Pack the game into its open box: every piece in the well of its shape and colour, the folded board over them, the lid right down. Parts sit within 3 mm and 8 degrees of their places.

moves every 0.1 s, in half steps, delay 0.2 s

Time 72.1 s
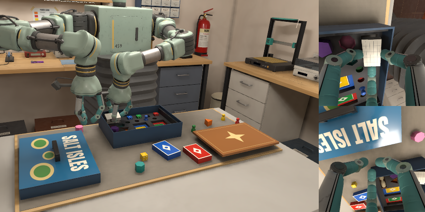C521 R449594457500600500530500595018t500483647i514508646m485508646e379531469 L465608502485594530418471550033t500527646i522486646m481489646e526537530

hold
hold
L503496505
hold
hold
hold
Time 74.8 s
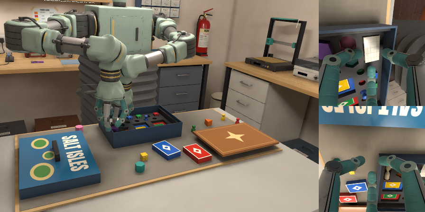C521 R470595452499600500499500600031t500476647i520512646m479512646e399530464 L465610502481593531420467550041t500531647i524484646m478487646e528540531

R595526483499452499500 L542446513m496498500
R595542483500452500500 L578452521499494499500t500501500i500501500
R591556485500454500500 L611466529496488496500
R570566490500464500500 L634482534493480493500
R546566493499476499500 L642490536490472493500m499500500
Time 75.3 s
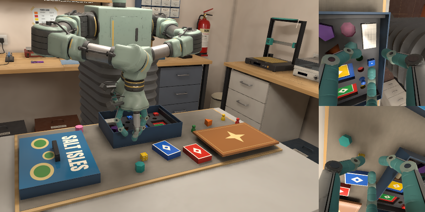C521 R489601448499600500465499594031t500476647i520512646m479512646e419532464 L473602504481594530419468549044t500530647i526484647m475485646e534535533

R523546499499486499500 L641494538488464489500
L638496538487458488500e617498591
L635496538486456485500
L634496537486454485500
L634498537488454484500
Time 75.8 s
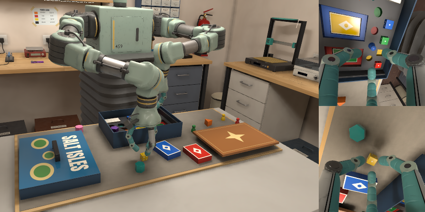C521 R497612446499600500452499588031t500476647i520512646m479512646e430538466 L501601510481597518408476532045t500530647i526484647m474485647e559532547

L632498535489454482500
L635496535490454481500
L635498535492454482500
L638498535493456481500
L638500535495460482500
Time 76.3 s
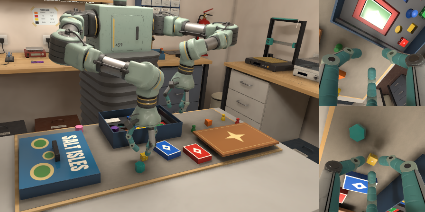C521 R497612447500600500452500588031t500476647i520512646m479512646e430538466 L529601516489599505401489501045t500530647i526484647m474485647e576530566

L635514532496468486500
L623532530497476489500
R499498501 L593550522498486493500
L559558515
L527546508
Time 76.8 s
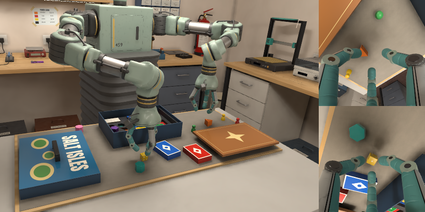C521 R497612447500600500452500588031t500476647i520512646m479512646e430538466 L556604522499600500403499478045t500530647i526484647m474485647e585528584

hold
hold
hold
hold
hold
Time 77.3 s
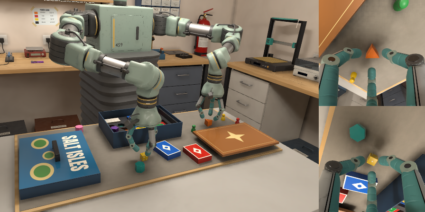C521 R497612447500600500452500588031t500476647i520512646m479512646e430538466 L562611524500600500403500476045t500530647i526484647m474485647e586532587

hold
L497498500
L496498499
hold
hold
L497496503
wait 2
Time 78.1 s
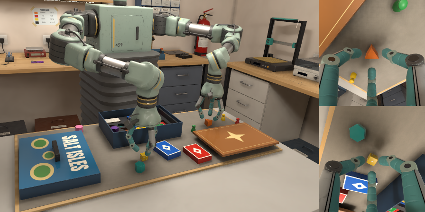C521 R497612447500600500452500588031t500476647i520512646m479512646e430538466 L561611523500600500403500476045t500530647i526484647m474485647e586532587

R499506501500498500500 L499506501500498500500t500492500i493505500m507504500
R499516501500494500500 L499516501500496500500t500498499i498502499m502502499
R499524501 L499524501t500495499i494504498m506504498
R497526503 L499526501t500495500i496503500m504502500
R497518503 L499520501t500497501i498502501m503501501
Lt500497501i498501501m502501501
Lt500499500
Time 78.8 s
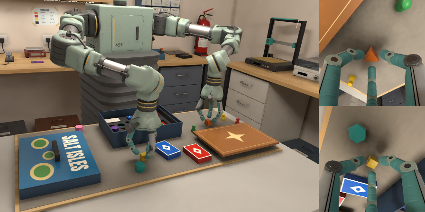C521 R497615447499600500450500586031t500476647i520512646m479512646e431540466 L561615523500600500403500474032t500525646i521488645m479488645e586534586

Lt500495498i494503498m505503498
Lt500498499i498501499m502501499
Lt500496499i495503498m505503498
Lt500498501i498501501m502501501
Lt500498501
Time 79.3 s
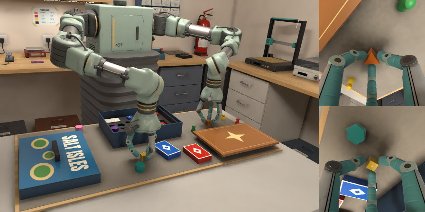C521 R497617447500600500450500586031t500476647i520512646m479512646e431541466 L561616523500600500403500474023t500520645i517490645m483490645e586535586

Lt500497501i499501502m501501502
Lt500496501i497502501m503502501
Lt500496500i496502500m504502500
Lt500498499i496502498m504502498
Lt500497497i494503496m505503496
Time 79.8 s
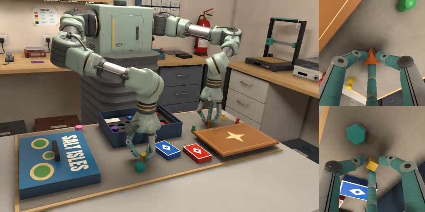C521 R497617447500600500450500586031t500476647i520512646m479512646e431541466 L561616523500600500403500474017t500516647i515492647m485491647e586535586

Li495503496
L494480500500502500500
L489452498500504500500i496502498m504502498
L465422488499514499500
L436404475499528499500
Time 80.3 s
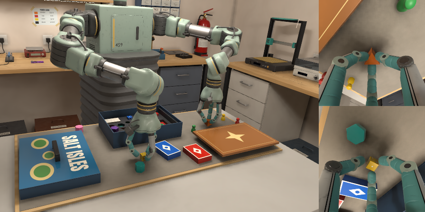C521 R497617447500600500450500586031t500476647i520512646m479512646e431541466 L561616523500600500403500475015t500516646i513492646m486492646e586535586

L402408463497544500500
L377422452497556500500
R497498500 L361444445497564500500
L354462441496570499500
L352476440496574502500
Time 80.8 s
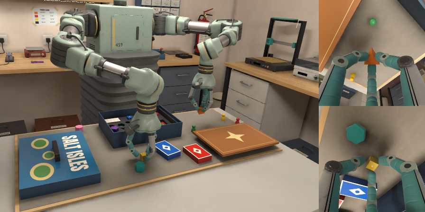C521 R497617447500600500450500586031t500476647i520512646m479512646e431541466 L548600518500600498400500495015t500516646i514492646m486492646e583525578

L349486440496576502500
L349492440495578503500
L349498440495578503500
L349504440495574503500
L349510440496570504500
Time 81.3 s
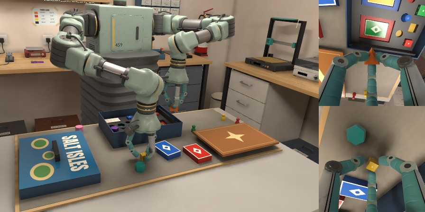C521 R497617446500600500450500586031t500476647i520512646m479512646e431541466 L518595505498600497411500545015t500516646i514492646m486492646e568521556

L354522441497566503500e384526417
L358534443497560503500e381540426
L378548453497546503500
L412556467497528503500
L449550482
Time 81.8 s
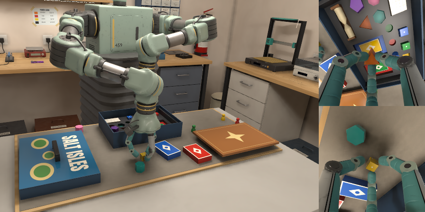C521 R497617446500600500450500586031t500476647i520512646m479512646e431541466 L488598492494600496443500582015t500516646i514492646m486492646e545524538

L478534494
L493514499499502501500
hold
hold
hold
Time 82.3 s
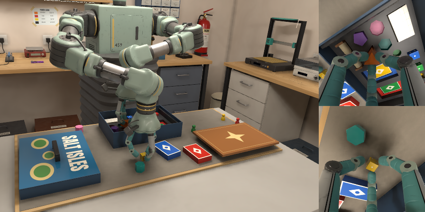C521 R497617446500600500450500586031t500476647i520512646m479512646e431541466 L476607487492600497453500588015t500516646i514492646m486492646e534531533

hold
hold
L502496504i496503498
L503496505
hold
hold
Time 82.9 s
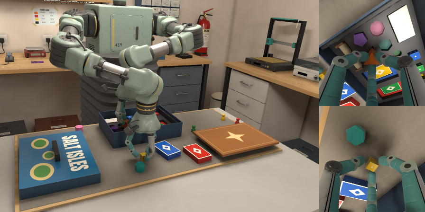C521 R497617446500600500450500586031t500476647i520512646m479512646e431541466 L476607487492600496454500589015t500516646i514492646m486492646e534531533

hold
L499502501
L497508500503500500500
L497512500
L499510501
L502508504
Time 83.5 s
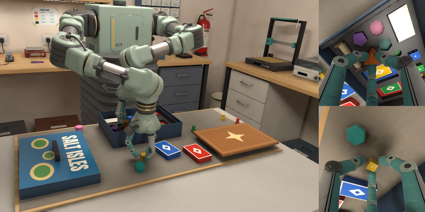C521 R497617446500600500450500586031t500476647i520512646m479512646e431541466 L476608487492600497454499589015t500516646i514493646m486492646e534531533

L503506505
L503508505
L503510503
L503510503
L501506501
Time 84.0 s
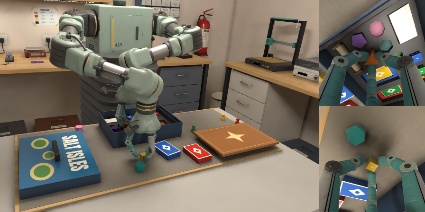C521 R497617446500600500450500586031t500476647i520512646m479512646e431541466 L476610487492600498454498589015t500516646i514493646m486492646e533533532

hold
hold
L500494503
L500488503i497501499m503502499
L500482503
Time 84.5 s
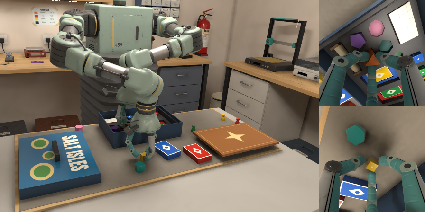C521 R497617446500600500450500586031t500476647i520512646m479512646e431541467 L477611488492600498454498589015t500517646i513493645m486492646e533533533

L500480503
hold
hold
hold
hold
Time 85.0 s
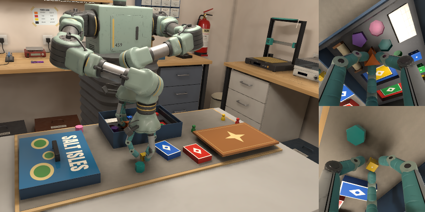C521 R497617446500600500450500586031t500476647i520512646m479512646e431541466 L477609487492600498454498589016t500516646i513493646m486492646e534532533

L500498503501500501500
Lt500496498m504504498
L500500503
L502504504
L502508504
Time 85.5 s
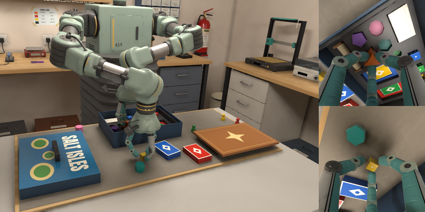C521 R497617446500600500450500586031t500476647i520512646m479512646e431541466 L477609488492600498454498589016t500516646i513493646m486492646e534532533

L503510505
L503510505
L502508504
hold
hold
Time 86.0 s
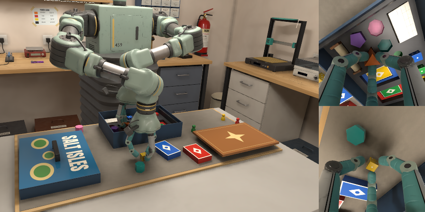C521 R497617446500600500450500586031t500476647i520512646m479512646e431541466 L477611488492600499454497589016t500516646i513493646m486493646e534533533

hold
L500498503
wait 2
Rt500505500i496498500m507496500 Lt500498499i499501499m502501499
Rm508495500 Lt500499500i499500500m501500500
Rt500505500i496497500m504498500 Lt500502500i501499500m499499500
Rt500505500i496497500m504498500 Lt500503500i502499500m497499500
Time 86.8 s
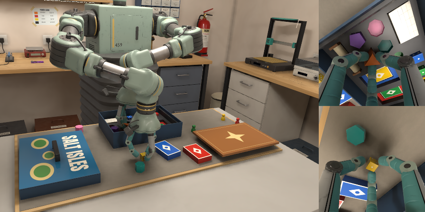C521 R497617446500600500450500586027t500478647i519511646m482510647e431541466 L477611488492600499454497589016t500516646i514492646m486492646e534533533

Rt500503500i499500500m501500500 Lt500503500i503499500m497499500
Rt500503499i495498498m506497498 Li503498500m497499500
Rt500503498i494497497m507496497 Lt500502500m498499500
Li502498500m499499500
L500490503m499499500
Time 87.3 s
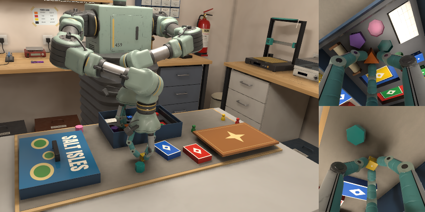C521 R497617446500600500450500586020t500483647i517510647m485508647e431541466 L477611488492600499454497589023t500520646i517491646m482491646e534533533

Rm506498497 L500478503
L509460505500498500500t500501501i501500501
L523446510500494500500
R500482506 L555440517501482499500m500499500
R499458510 L592444526500464497500
